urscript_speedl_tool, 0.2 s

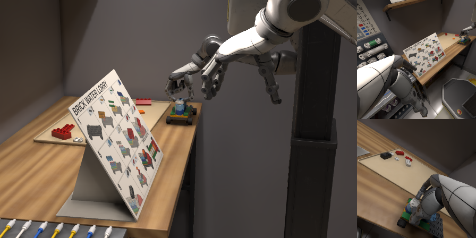R 12 491 1791, -2 99 -12, -99 0 16, 14, tips 16 28 122, 18 68 123, 7 48 68, -11 46 60. L 128 233 929, 15 94 30, 90 0 -44, 104, tips 9 10 133, 25 -112 135, 6 -113 135, -11 -113 131. Base. Camera 578, 1 30 95, 100 -2 0

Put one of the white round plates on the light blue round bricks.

speedl(in_tool([-0.001, -0.006, 0.001, 0.00, 0.00, 0.00]), a=5) # right
rq_move(255) # right
set_thumb([0.000, 0.000, 0.000]) # right
set_index([0.000, 0.000, 0.000]) # right
set_middle([0.000, 0.000, 0.000]) # right
set_ring([0.000, 0.000, 0.000]) # right
speedl(in_tool([0.000, 0.000, 0.000, 0.00, 0.00, 0.00]), a=5) # left
rq_move(0) # left
set_thumb([0.000, 0.000, 0.000]) # left
set_index([0.000, 0.000, 0.000]) # left
set_middle([0.000, 0.000, 0.000]) # left
set_ring([0.000, 0.000, 0.000]) # left
set_base([0.000, 0.000, 0.00])
